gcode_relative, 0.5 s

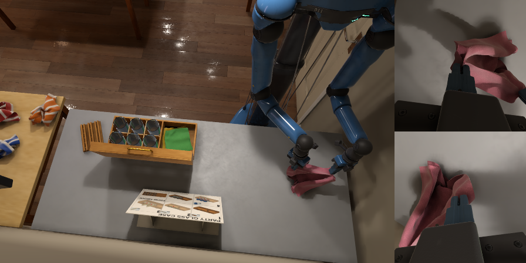R 452 49 932, 22 12 -97, -70 -67 -24, 2. L 466 231 953, 25 -16 -95, 18 -96 21, 3. Base. Camera 851 -424 2255, -39 -3 -92, -8 100 0

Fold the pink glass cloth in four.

T1 G91 G1 X23.0 Y-22.3 Z44.9 A1.7 B-6.1 C1.1 S1.0
T2 G91 G1 X23.1 Y-20.2 Z39.7 A-4.7 B-4.1 C9.2 S0.0
